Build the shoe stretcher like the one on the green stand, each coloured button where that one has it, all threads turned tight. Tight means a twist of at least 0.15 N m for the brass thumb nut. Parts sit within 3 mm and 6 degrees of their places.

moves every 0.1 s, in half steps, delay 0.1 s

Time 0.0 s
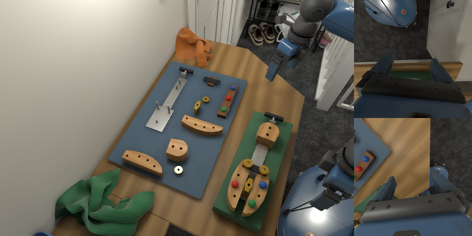C555 R572654397490599502583508556094e653617379 L575654300500600500439500420094e647620278

hold
R500494500 L500494500
R500480500e500482500 L500480500e500482500
R500464500e500464500 L500466500e500464500
R500458500e500456500 L500460500e500456500
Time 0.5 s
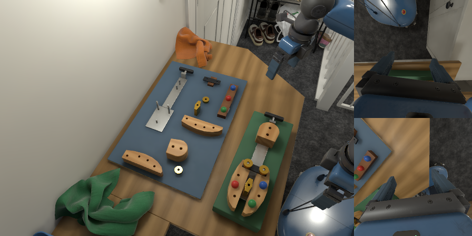C555 R572649398490599502583508556094e653613379 L575650300500600500439500420094e647617278

R502464500e502460500 L502464500e502458500
R500476500e502472500 L500474500e502472500
L500490500
hold
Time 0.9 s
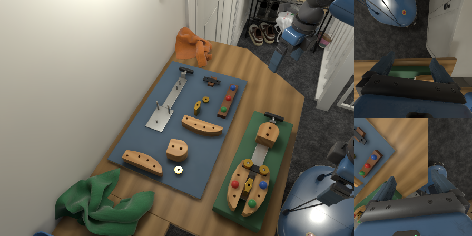C555 R572644397490599502583508556094e653607379 L575644300500600500439500420094e647610278

hold
R500498500
hold
B501500501
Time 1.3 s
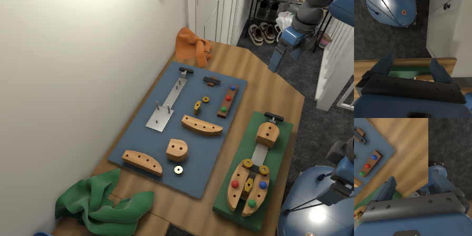C555 R572644398490599502583508556094e653607379 L575644300500600500439500420094e647611278

B504501503
B510503506
B516506510
B522508514
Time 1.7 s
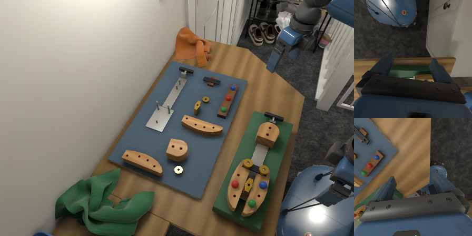C555 R567644397489599501582508557094e648607380 L572644299500600500441500419094e644611279

B526509517
B530510519
B533511521
B535512523
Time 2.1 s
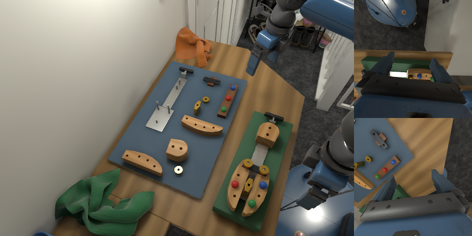C555 R549644395490599501578508562094e631607383 L559644298500600500446500416094e633611282

B536512524
B537512524
B536512524
B535512523
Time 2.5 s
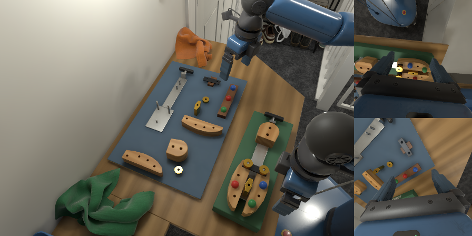C555 R527644391490599500573508567094e610607385 L545644295500600500452500412094e620611284

B533512522
B530510520
B525509517
B521507514
